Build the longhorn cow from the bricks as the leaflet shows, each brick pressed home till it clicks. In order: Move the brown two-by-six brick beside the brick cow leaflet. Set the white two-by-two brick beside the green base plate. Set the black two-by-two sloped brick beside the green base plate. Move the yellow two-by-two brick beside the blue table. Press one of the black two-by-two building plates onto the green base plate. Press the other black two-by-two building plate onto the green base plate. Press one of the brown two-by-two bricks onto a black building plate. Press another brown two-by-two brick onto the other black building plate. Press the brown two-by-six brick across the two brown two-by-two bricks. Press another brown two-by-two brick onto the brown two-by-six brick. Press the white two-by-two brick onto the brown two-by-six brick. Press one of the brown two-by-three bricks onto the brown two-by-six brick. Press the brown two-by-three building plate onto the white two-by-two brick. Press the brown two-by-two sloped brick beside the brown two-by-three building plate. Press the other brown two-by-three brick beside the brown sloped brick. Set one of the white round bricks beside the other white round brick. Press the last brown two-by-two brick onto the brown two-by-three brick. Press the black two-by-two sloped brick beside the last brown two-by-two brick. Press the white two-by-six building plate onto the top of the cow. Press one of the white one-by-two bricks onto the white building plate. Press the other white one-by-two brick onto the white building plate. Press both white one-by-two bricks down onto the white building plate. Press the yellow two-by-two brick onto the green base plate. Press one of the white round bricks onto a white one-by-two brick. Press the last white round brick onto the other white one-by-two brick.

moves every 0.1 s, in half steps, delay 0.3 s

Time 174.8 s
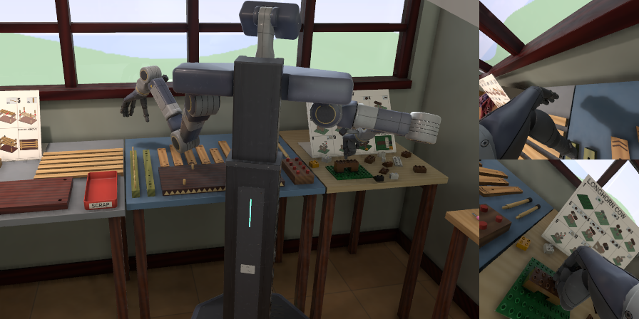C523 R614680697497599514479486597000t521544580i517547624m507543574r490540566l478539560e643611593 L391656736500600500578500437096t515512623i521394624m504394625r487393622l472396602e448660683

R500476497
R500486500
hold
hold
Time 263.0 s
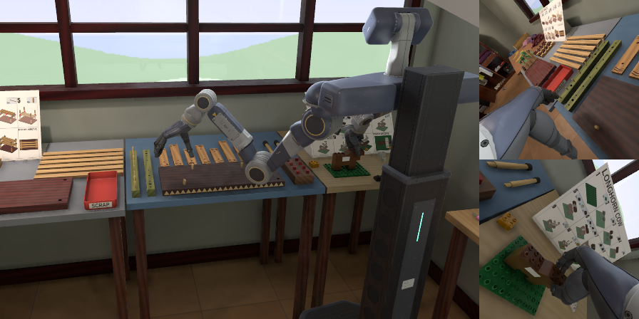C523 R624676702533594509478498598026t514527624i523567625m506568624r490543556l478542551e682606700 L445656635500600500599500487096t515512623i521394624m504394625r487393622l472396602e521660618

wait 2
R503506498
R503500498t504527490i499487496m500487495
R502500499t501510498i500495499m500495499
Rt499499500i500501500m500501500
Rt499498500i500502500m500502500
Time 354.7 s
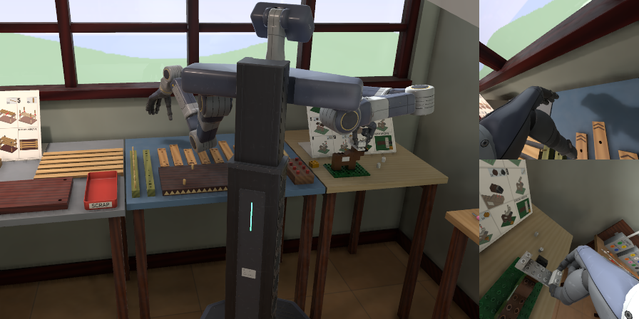C523 R626662692498600499598502520015t515525624i515566625m507545563r490543556l478542551e651599628 L417656746500600500568500427096t515512623i521394624m504394625r487393622l472396602e466661685

R500502497
R502502496
R502502496
R500502497
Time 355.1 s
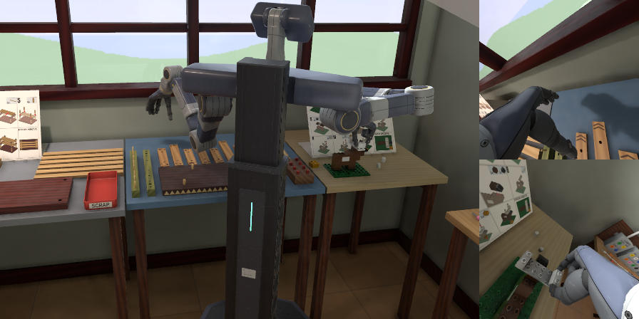C523 R626663692499600499598501520015t515525624i515566625m507545563r490543556l478542551e651599628 L417656746500600500568500427096t515512623i521394624m504394625r487393622l472396602e466661685

hold
hold
hold
R502504499
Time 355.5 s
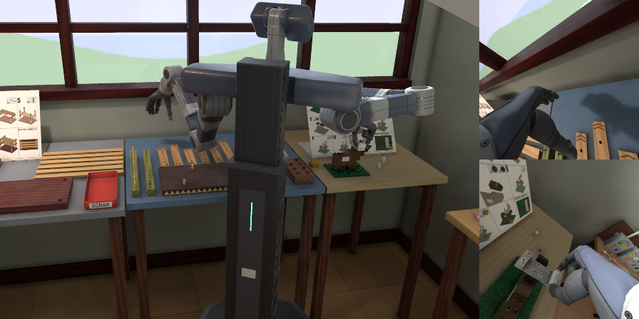C523 R627663692499600499598501520015t515525624i515566625m507545563r490543556l478542551e651600628 L417656745500600500568500427096t515512623i521394624m504394625r487393622l472396602e466661685

R502506499
R500506497
R500508497
hold
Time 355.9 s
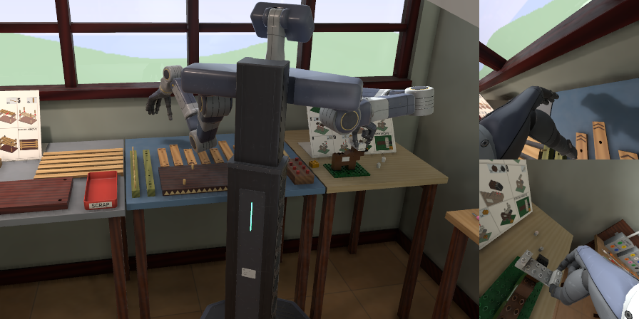C523 R627664692499600499598501520015t515525624i515566625m507545563r490543556l478542551e651600628 L417656745500600500568500427096t515512623i521394624m504394625r487393622l472396602e466661685

hold
hold
R502504499
hold
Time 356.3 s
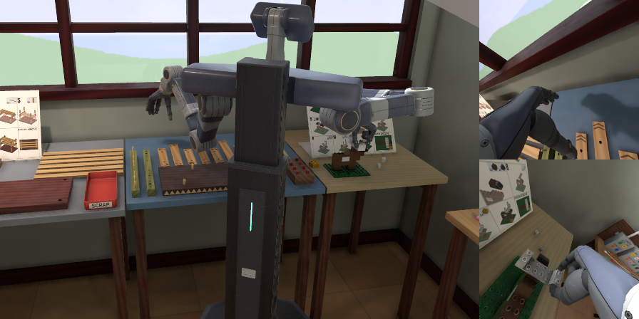C523 R627664692499600499598501520015t515525624i515566625m507545563r490543556l478542551e651600628 L417656745500600500568500427096t515512623i521394624m504394625r487393622l472396602e466661685

hold
R502502499
R502500499t501515496i503486496
Rt500505499i501495499
Rt500499500i500501500
R499500498t500498500i499502500
Rt500497500i500503500
Rt500496500i500504500
Rt500496500i500506500m500499505r500500503l500498504
Rt500498500m500498507r500499504l500499503
Rm500498507r500498507l501498506
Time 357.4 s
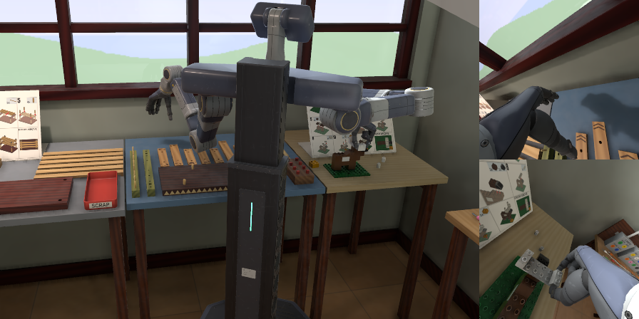C523 R627664692499600498598502520020t515522624i515569625m507545563r490543556l478542551e651600628 L417656746500600500568500427096t515512623i521394624m504394625r487393622l472396602e466661685

Rm499500506l500500503
R502496499m499500505r500501503l500500503
R502482499r500500502l500500502
R500468497501498502500r500500502
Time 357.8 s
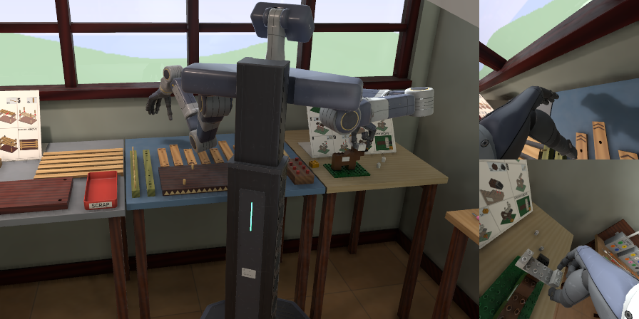C523 R627664692499600499598501520025t514519624i515574625m507543570r490541562l478540556e651600628 L417656745500600500568500427096t515512623i521394624m504394625r487393622l472396602e466661685

R499474498501490502500
R498486501500482500500t500498500i500501500r500499501l501500501e503484488
R499492506500472500500e505488481
R498496507500462500500t500497500i500502500e506496475
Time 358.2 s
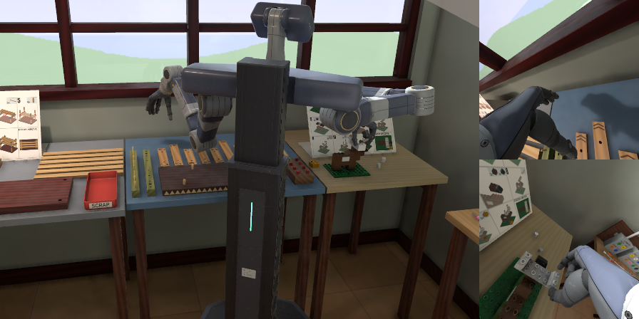C523 R627660692498600499598502522025t514519624i515575625m506543574r490541565l478540558e651598626 L417656746500600500568500427096t515512623i521394624m504394625r487393622l472396602e466661685

R496500508500454500500t501498500i500502500l500499501
R497498510503452500500t501497500i500503500e509498460
R497498510503452500500e509500457
R498498507500450500500t500497500i500503500e506500459
